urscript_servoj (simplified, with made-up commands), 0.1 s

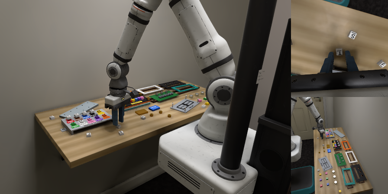R joints -28 28 129 0 23 10, 416 188 32, 0 0 -100, -30 95 0, 28. Torso joints 433. Camera -328 664 498, 71 -59 -37, -63 -78 3
servoj([-0.4850, 0.4820, 2.2488, 0.0034, 0.4057, 0.1740])
rq_move(190)
set_torso([0.433])

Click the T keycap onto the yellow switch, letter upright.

servoj([-0.4825, 0.5134, 2.2504, 0.0037, 0.3735, 0.1796])
